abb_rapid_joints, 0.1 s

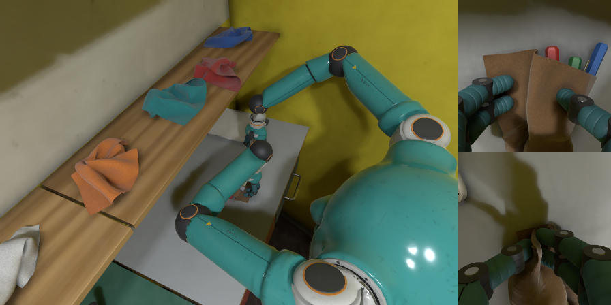R joints 111 57 -115 87 112 -53 -145, 542 -204 843, 2 10 -100, -99 -13 -3, 0, tips 0 -8 146, 12 9 147, -12 9 148. L joints 89 25 -73 97 -123 94 107, 470 -28 846, 32 9 -94, 90 28 33, 42, tips 0 30 145, 12 -28 147, -12 -28 147. Torso joints 452. Base. Camera 50 418 1659, 50 -49 -71, -75 -66 -7
T_ROB_R: MoveAbsJ [111.3,56.7,-114.6,87.2,112.3,-52.7,-144.9], vmax, fine, tool0;
T_ROB_R: g_MoveTo 0.0;
T_ROB_R: Set_thumb [0.0,-8.0,146.3];
T_ROB_R: Set_index [11.5,8.9,147.4];
T_ROB_R: Set_middle [-11.5,8.7,147.6];
T_ROB_L: MoveAbsJ [89.1,24.6,-73.4,97.4,-123.2,94.5,106.6], vmax, fine, tool0;
T_ROB_L: g_MoveTo 41.5;
T_ROB_L: Set_thumb [0.0,30.4,145.0];
T_ROB_L: Set_index [11.5,-28.2,146.6];
T_ROB_L: Set_middle [-11.5,-28.3,146.8];
Set_torso [451.7];
Set_base [0.0,0.0,0.0];

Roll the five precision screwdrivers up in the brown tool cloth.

T_ROB_R: MoveAbsJ [111.3,56.7,-114.7,87.2,112.3,-52.6,-144.9], vmax, fine, tool0;
T_ROB_R: Set_thumb [0.0,2.9,141.8];
T_ROB_R: Set_index [11.5,1.2,143.7];
T_ROB_R: Set_middle [-11.5,-0.4,144.0];
T_ROB_L: MoveAbsJ [88.9,24.0,-73.7,98.8,-123.6,95.3,108.2], vmax, fine, tool0;
T_ROB_L: g_MoveTo 45.4;
T_ROB_L: Set_thumb [0.0,30.3,145.1];
T_ROB_L: Set_index [11.5,-32.2,146.6];
T_ROB_L: Set_middle [-11.5,-30.9,147.5];
